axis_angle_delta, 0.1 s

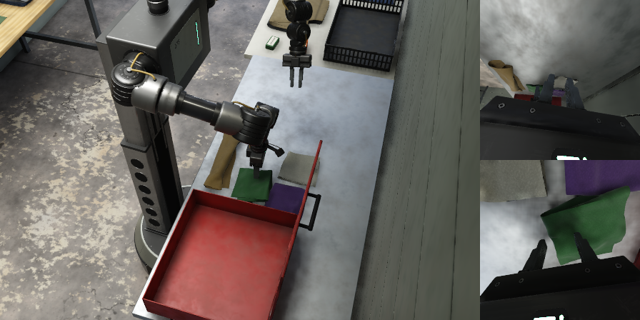R 394 -36 36, 0 -7 -100, 15 -99 7, 54. L 425 335 170, 16 -49 -86, 99 10 12, 22. Base. Camera 798 -1168 1545, -25 59 -77, 93 36 -3

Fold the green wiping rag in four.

right position: 0.1 0.1 -1.5; rotation: 0.91 -0.40 -0.07 0.7
left position: 0.0 0.0 0.0
base: 0.0 0.0 0.0
